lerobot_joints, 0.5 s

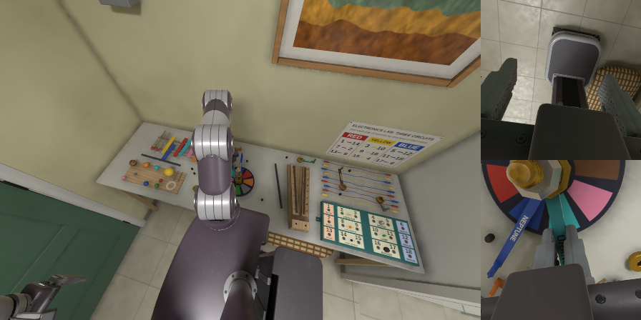R joints 74 44 38 88 -16 18 160, 132 -509 103, -12 10 -99, 61 79 1, 12. L joints -5 20 19 106 0 35 4, 423 159 313, 0 0 -100, 0 -100 0, 94. Torso joints 841. Base. Head -75 58. Camera -41 -69 923, 14 -51 -85, -97 -26 0
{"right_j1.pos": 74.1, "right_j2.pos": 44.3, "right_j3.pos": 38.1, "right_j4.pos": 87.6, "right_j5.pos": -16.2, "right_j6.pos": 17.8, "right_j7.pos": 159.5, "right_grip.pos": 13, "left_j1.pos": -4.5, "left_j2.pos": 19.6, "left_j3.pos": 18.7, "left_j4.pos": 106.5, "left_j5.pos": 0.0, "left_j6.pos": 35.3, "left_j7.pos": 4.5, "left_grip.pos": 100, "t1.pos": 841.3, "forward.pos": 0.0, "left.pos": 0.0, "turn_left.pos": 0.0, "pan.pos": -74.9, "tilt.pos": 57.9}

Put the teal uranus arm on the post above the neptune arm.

{"right_j1.pos": 73.9, "right_j2.pos": 51.4, "right_j3.pos": 39.7, "right_j4.pos": 81.2, "right_j5.pos": -19.0, "right_j6.pos": 15.5, "right_j7.pos": 162.6, "right_grip.pos": 0, "left_j1.pos": -4.4, "left_j2.pos": 19.7, "left_j3.pos": 18.7, "left_j4.pos": 106.4, "left_j5.pos": 0.0, "left_j6.pos": 35.3, "left_j7.pos": 4.4, "left_grip.pos": 100, "t1.pos": 841.4, "forward.pos": 0.2, "left.pos": 0.0, "turn_left.pos": 0.0, "pan.pos": -74.9, "tilt.pos": 57.9}
